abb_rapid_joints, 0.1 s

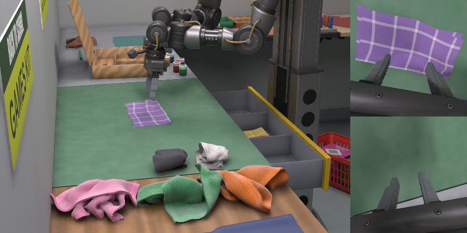R joints 0 18 -36 112 56 -100 -95, 377 -242 881, 14 -3 -99, 97 -21 14, 36. L joints 17 -7 -35 81 12 -92 15, 493 28 878, 13 -2 -99, -14 -99 0, 65. Torso joints 932. Base. Camera 1090 1719 1437, -35 -87 -34, -92 38 -1
T_ROB_R: MoveAbsJ [-0.2,17.7,-35.9,111.6,56.0,-99.7,-95.0], vmax, fine, tool0;
T_ROB_R: g_MoveTo 36.0;
T_ROB_L: MoveAbsJ [16.9,-6.9,-34.6,80.8,12.1,-91.8,14.8], vmax, fine, tool0;
T_ROB_L: g_MoveTo 65.0;
Set_torso [932.5];
Set_base [0.0,0.0,0.0];

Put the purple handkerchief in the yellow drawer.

T_ROB_L: MoveAbsJ [16.9,-6.8,-34.8,80.8,12.2,-91.4,15.1], vmax, fine, tool0;
